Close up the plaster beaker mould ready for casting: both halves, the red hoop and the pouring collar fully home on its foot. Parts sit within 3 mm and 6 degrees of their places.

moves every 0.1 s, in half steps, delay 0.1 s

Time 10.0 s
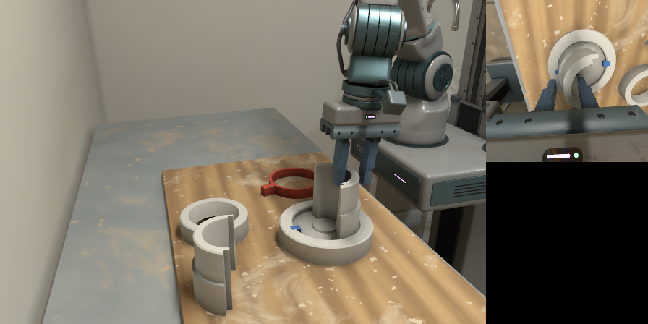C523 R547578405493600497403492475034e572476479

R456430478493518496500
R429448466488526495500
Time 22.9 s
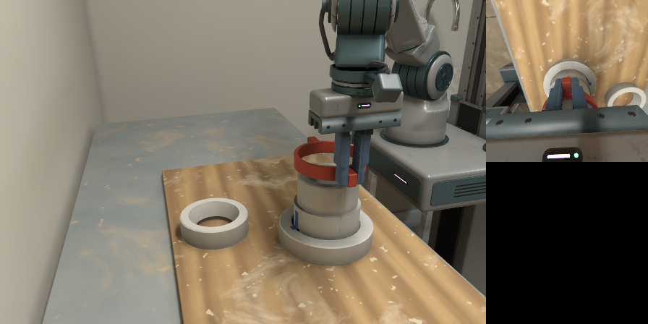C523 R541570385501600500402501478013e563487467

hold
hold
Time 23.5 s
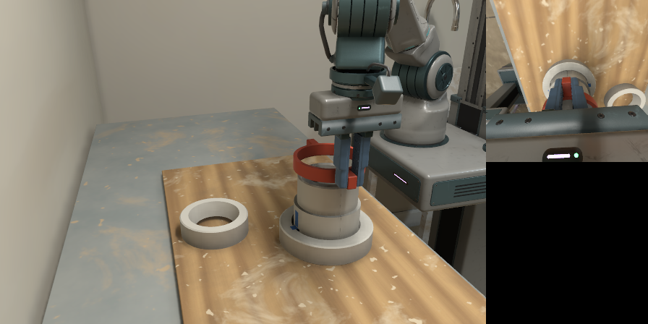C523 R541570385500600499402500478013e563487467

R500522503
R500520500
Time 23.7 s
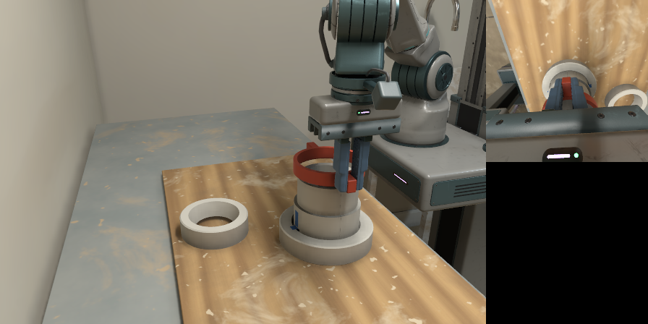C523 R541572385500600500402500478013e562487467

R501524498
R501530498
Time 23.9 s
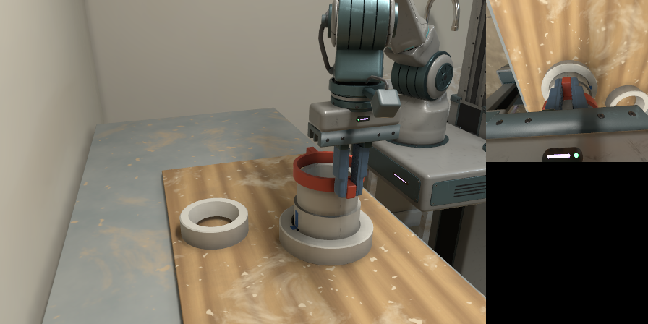C523 R541574385500600499402500478013e562487467

R500534500
R500534500
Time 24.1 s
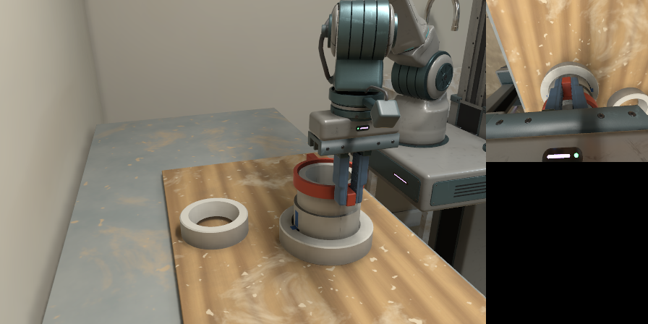C523 R541578385500600499402500478013e561488466

R500530500
R500524500
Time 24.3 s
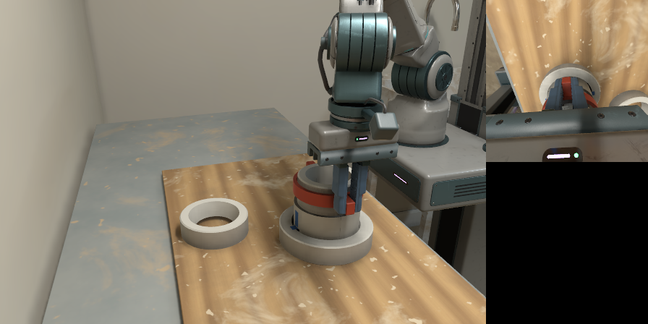C523 R541581385500600500402500478013e560489465

R500518500
R502514501
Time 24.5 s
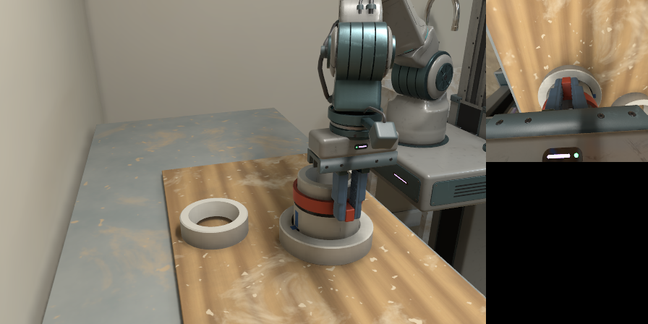C523 R541584385500600500402500478013e560490465

R502508501
hold
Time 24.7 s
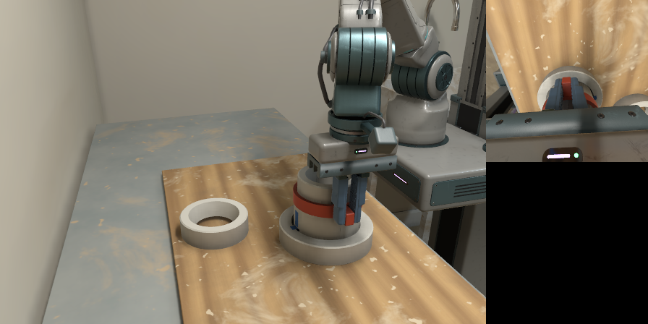C523 R541585385500600500402500478013e560491464

hold
R500502500500500500521
hold
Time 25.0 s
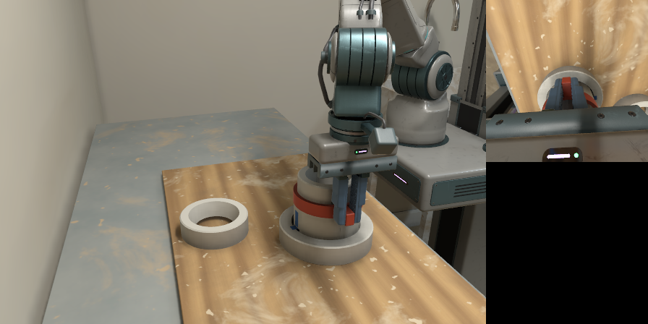C523 R541585385500600500402500478013e560491464

hold
hold
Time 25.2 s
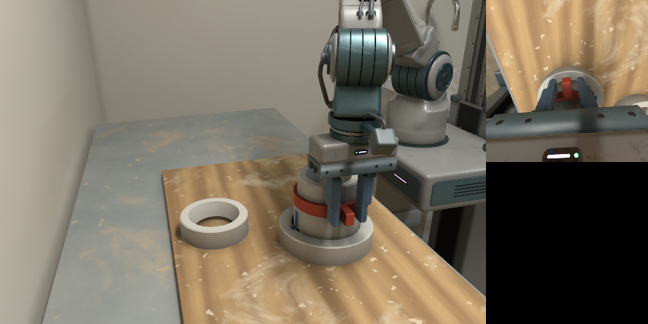C523 R541585385500600500402500478034e560491464

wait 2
R499482502
R499462502
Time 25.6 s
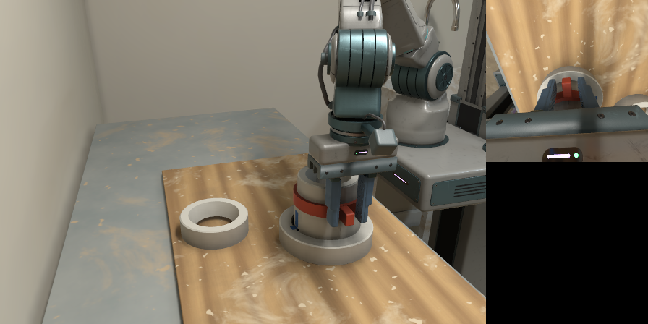C523 R541585385500600500402500478034e560491464

R495432506499498502500
R487416515500496503510
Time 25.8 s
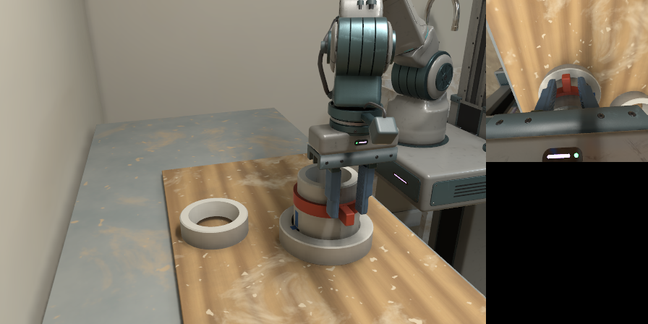C523 R541580385500600499403500478034e560490465

R470412535498492509500
R455428554497488513500e515460560
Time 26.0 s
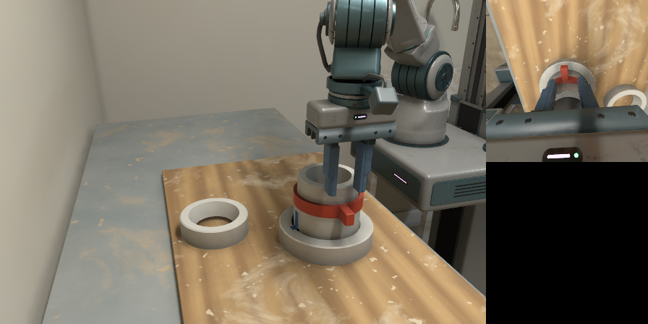C523 R539571387499600499403499476044e562487468

R439460572496482517500
R430490580495480519500
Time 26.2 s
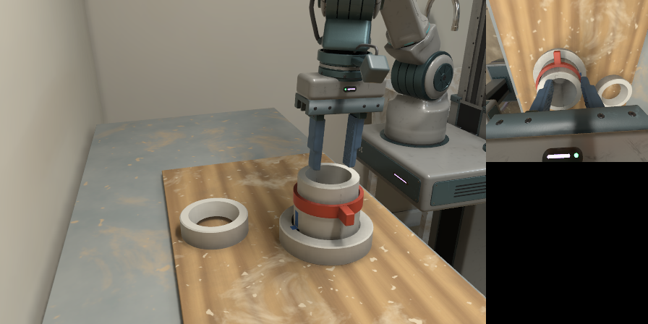C523 R534564393493600497404493471044e564482473

R426516582495478519500
R427528580495480519500
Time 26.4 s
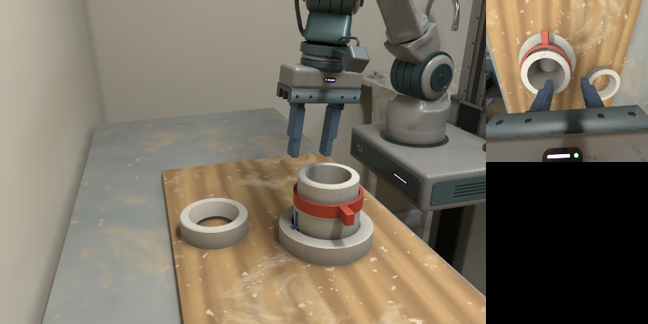C523 R527565401487599494408486465044e565479480

R427544574493480518500
R429554566491482516500
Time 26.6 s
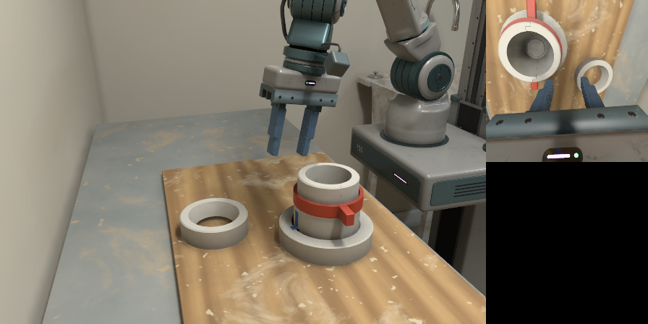C523 R520568409481598491411479459044e566476486

R435566552493484515500
R443574536495488512500
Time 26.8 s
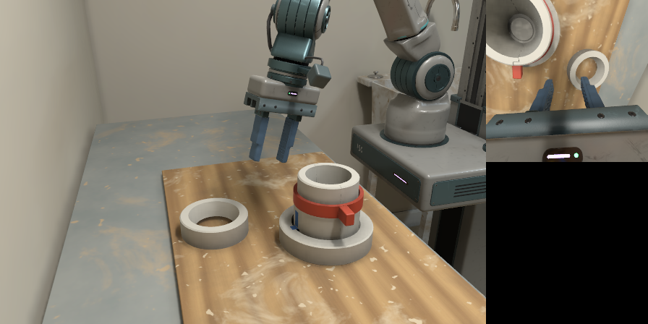C523 R512574415476596487416473454044e565476490

R456574518496492507500
R466566506497496503500
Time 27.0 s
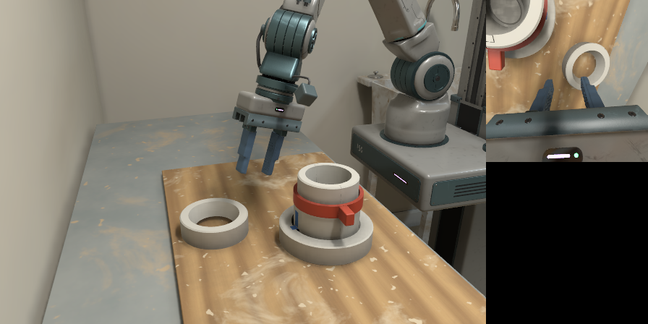C523 R507582418473595484419469451044e562477491

R480548499499498502500
R490532497
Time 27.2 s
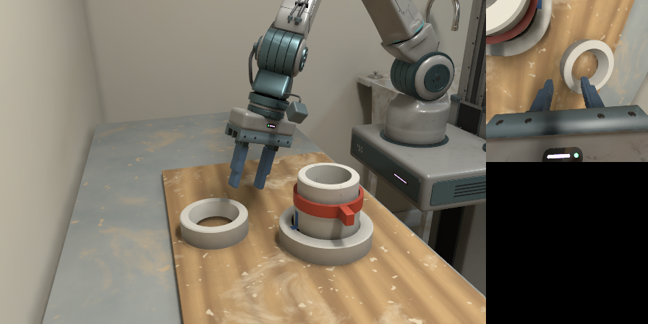C523 R504588419473595483419468450044e558480490

R497514497
hold
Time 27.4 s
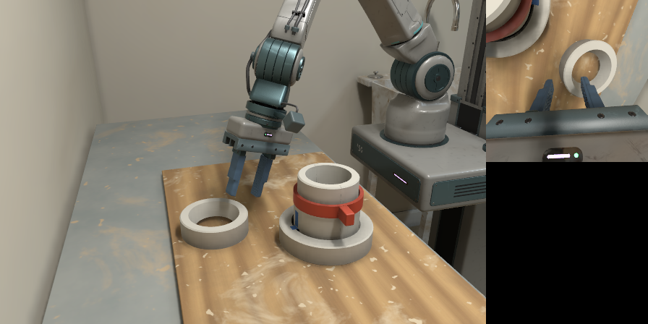C523 R503591418473595483420468450044e556482489

R499500502
hold
hold
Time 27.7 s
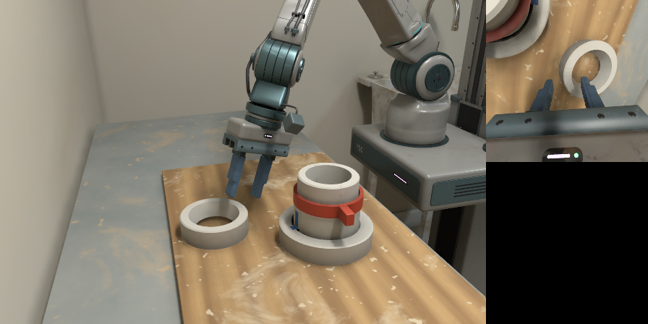C523 R503591418473595483420468450044e556482489

R499512502
R497526500
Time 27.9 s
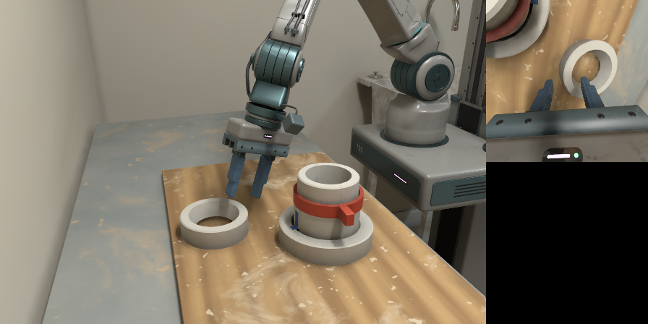C523 R503591418473595483420468450044e556482489

R494538498
R491538495
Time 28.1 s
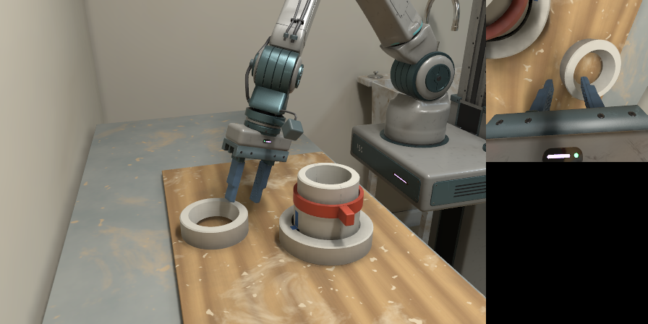C523 R503594418473595483419468450044e555483488

R491530495
R493520496
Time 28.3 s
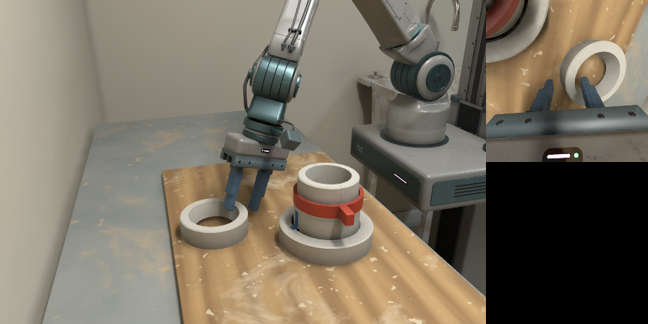C523 R502598418473595483419468450044e553485486

R497510497
hold
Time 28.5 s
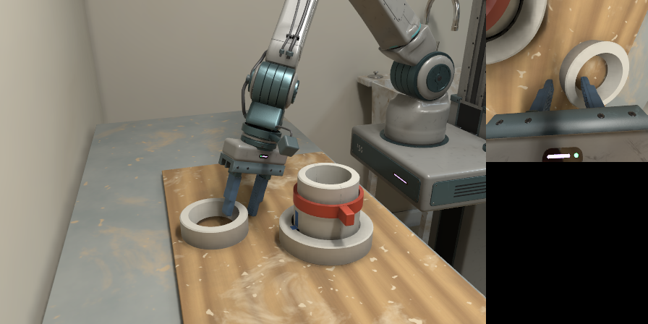C523 R501600418473595483419468450044e552486485

hold
R500498500500500500460
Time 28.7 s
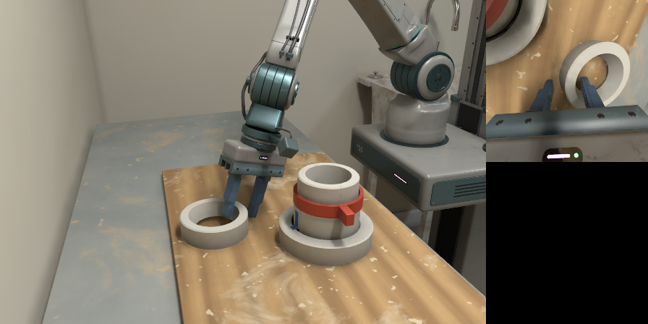C523 R501600417473595483419468450044e552487484

R500498500500500500460
R500500500500500500461
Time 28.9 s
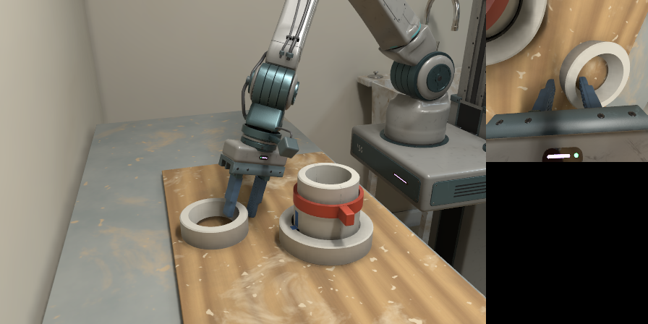C523 R501600417473595483420468450025e552487484

hold
hold
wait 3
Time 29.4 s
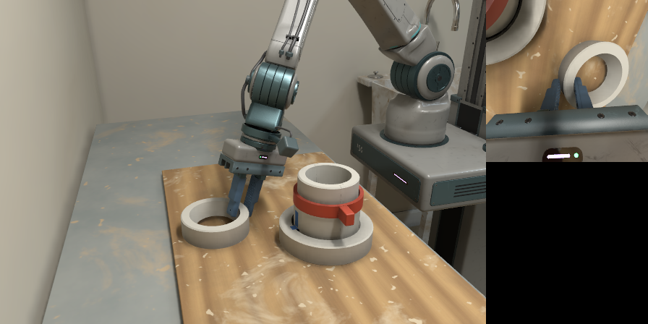C523 R501600417473595483419468450022e552487485

R500482500
R503460500
R506428500
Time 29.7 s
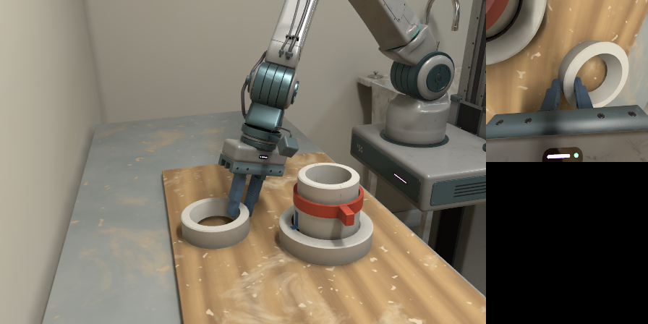C523 R501599418473595483419468450022e552486485

R514406499
R528394495
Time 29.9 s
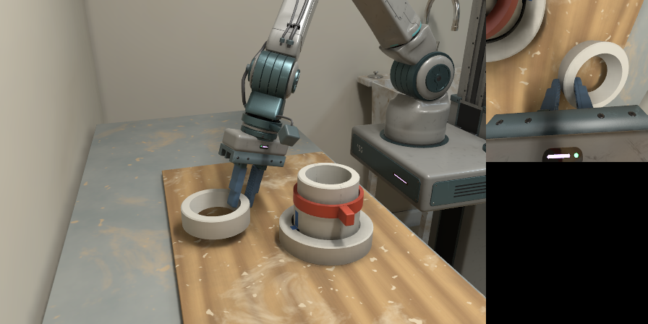C523 R502593417473595483419468450022e554484487

R545396491500500500500
R567410486
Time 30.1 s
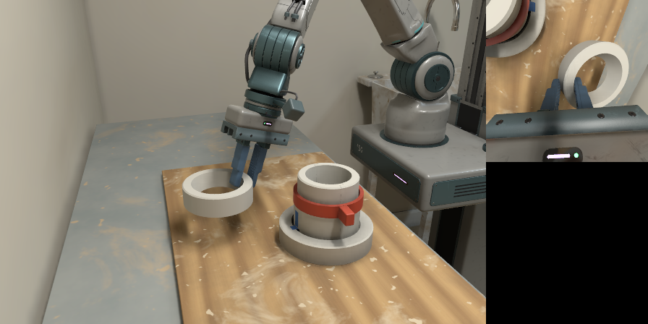C523 R504582417473595483419468450022e559479490

R585428483
R601452480
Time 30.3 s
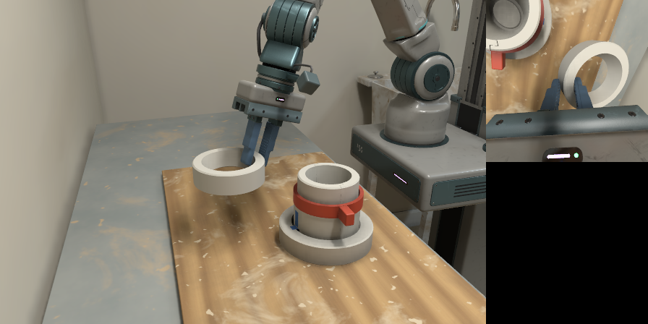C523 R510573416473595483419468450022e566475492

R606468477
R609480477
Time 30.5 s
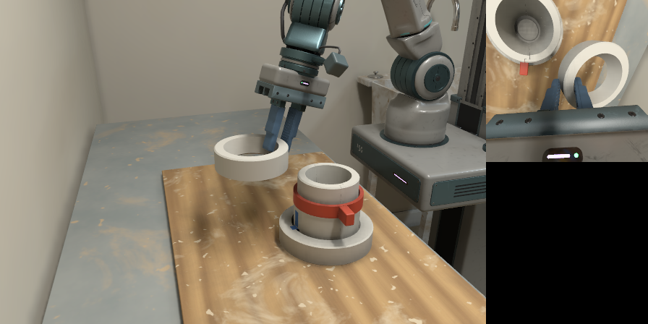C523 R520567414473595483419468450022e573471493

R606486477
R594496482
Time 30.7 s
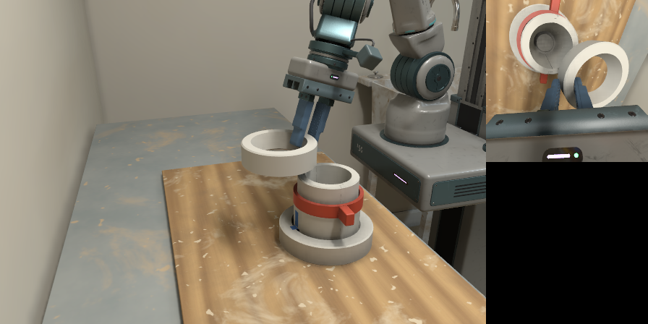C523 R531565411473595483419468450022e580469492

R574504484
R547514490
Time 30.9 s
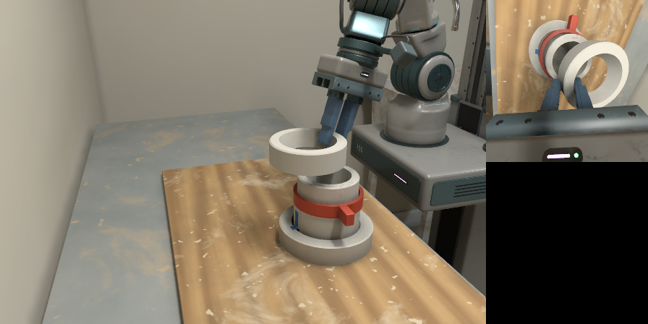C523 R541565409473595483419468450022e585467492

R524518494
R507514501
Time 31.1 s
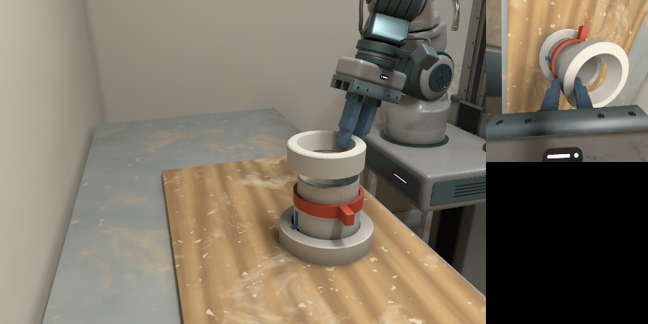C523 R547566408473595483419468450022e586467491

hold
R500498500
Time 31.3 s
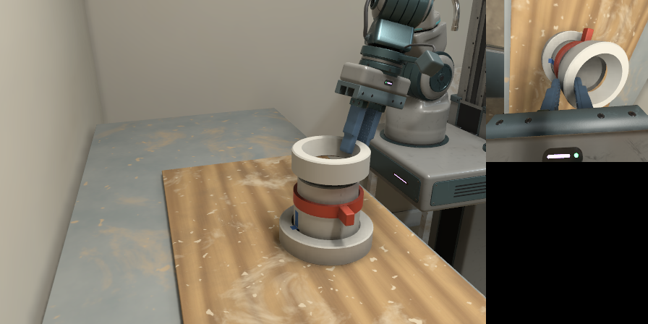C523 R548568408473595484419469450022e586467490

hold
hold
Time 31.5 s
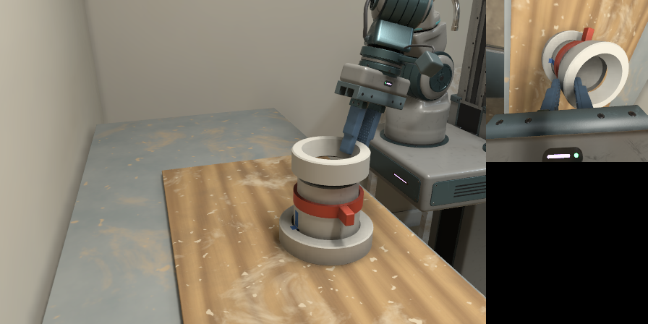C523 R548568408473595484419469450022e586467491

R500502500
R499506502
R499510502500500503500
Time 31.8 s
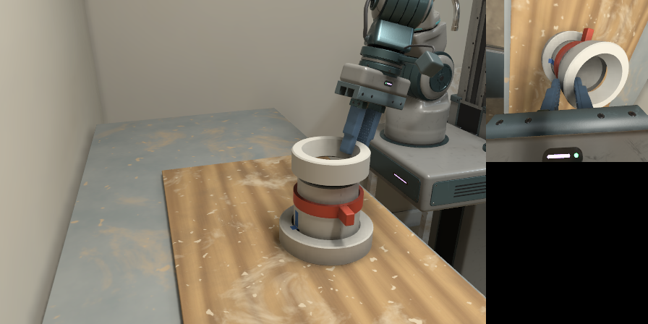C523 R548568408473595484419469450022e586467490

R499510502
R500510500
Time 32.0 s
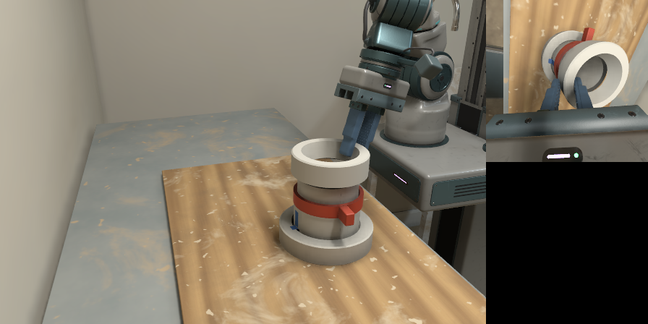C523 R547569408473595484419468450022e585467490

R500510500
R500512500
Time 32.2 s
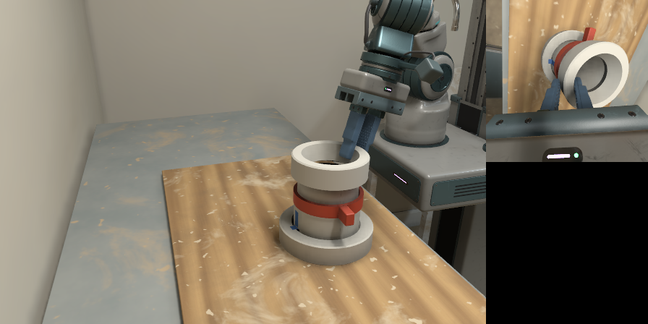C523 R547570408472595484420468450022e585468489

R500510500
R500508500
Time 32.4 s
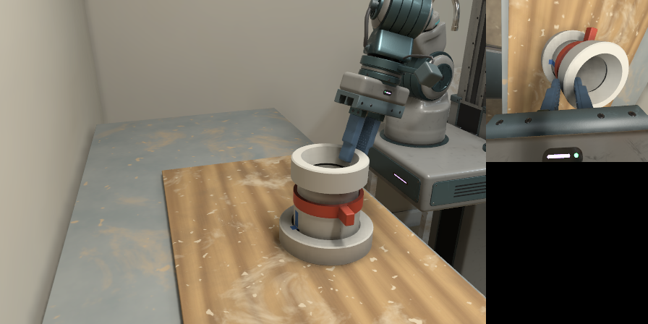C523 R547572408472595484419468450022e584468489

hold
hold
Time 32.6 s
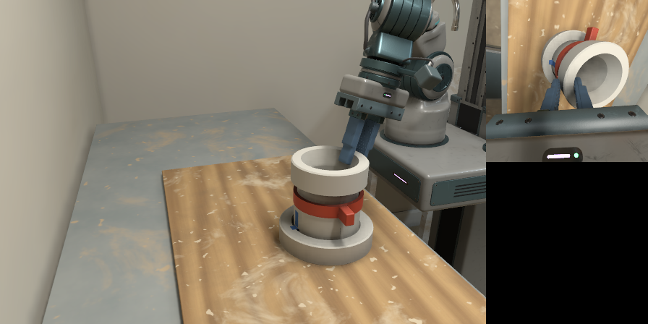C523 R547572408472595484420468450022e584468489

R500500500500500500500
hold
hold
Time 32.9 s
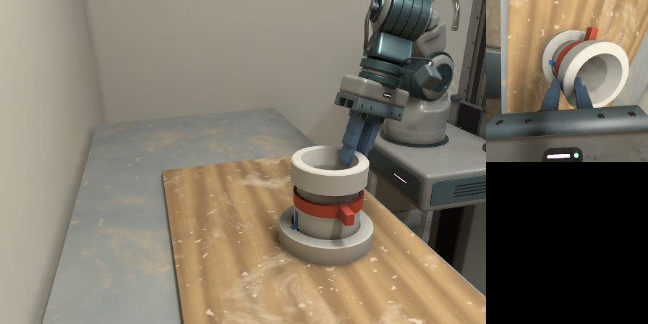C523 R547572408472595483420468450022e584468489

hold
R500498500
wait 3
R500500500500500500516
hold
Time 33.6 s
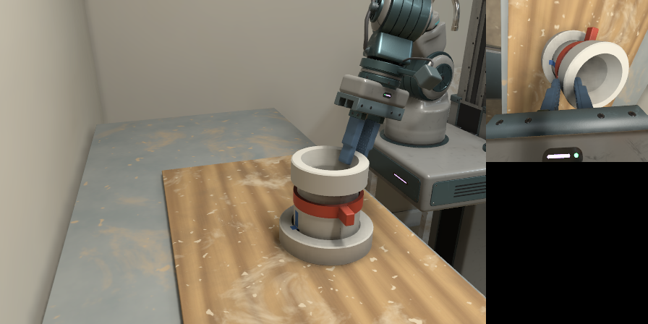C523 R547572408472595484419468450022e584468489

hold
hold
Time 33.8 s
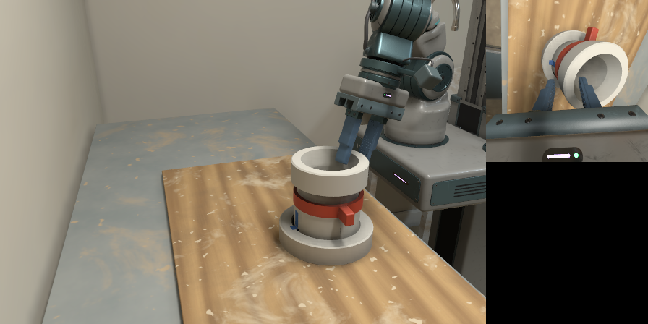C523 R547572408473595484419468450038e584468489

hold
R503490503
R508478506
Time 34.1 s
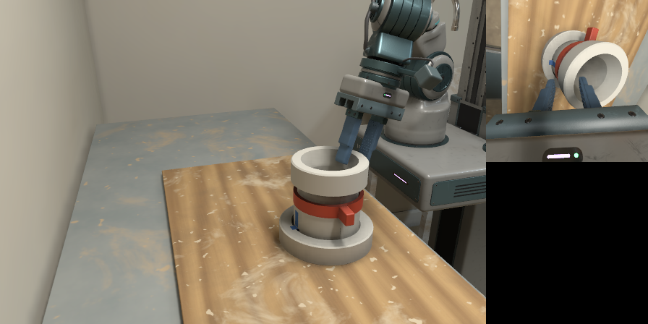C523 R547572408472595484419468450038e584468489

R514456509
R519436511
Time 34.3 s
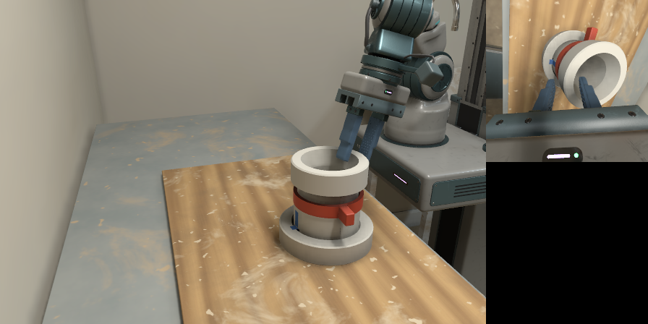C523 R548570409472595484419468450038e586467490

R519420511
R518418510
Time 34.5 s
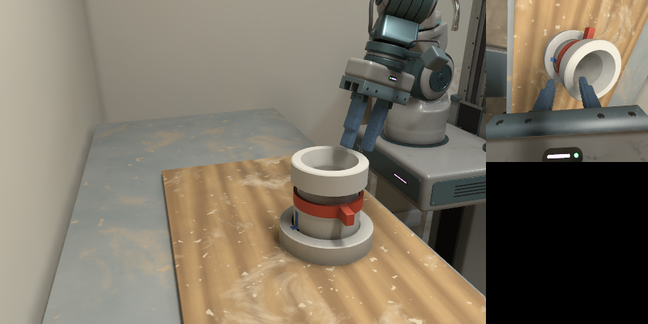C523 R550564410472595484419468450038e590466493

R510426506
R505438504501500498500
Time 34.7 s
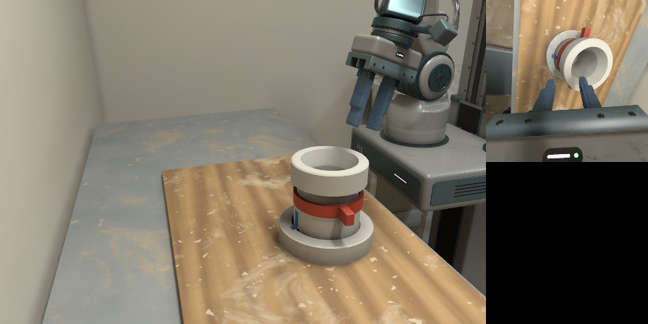C523 R552556411472595483420468450038e596464496

R502454501
R502468501
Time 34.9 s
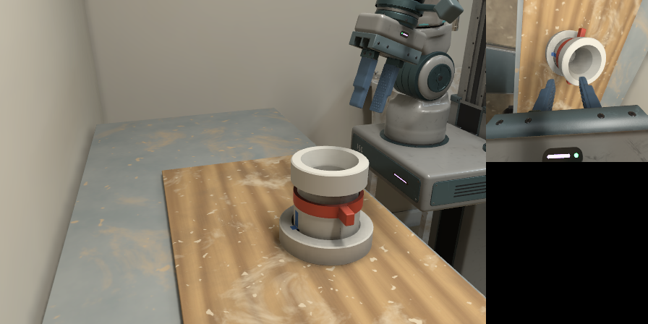C523 R552549411472595484420468450038e600463497

R500484500
hold
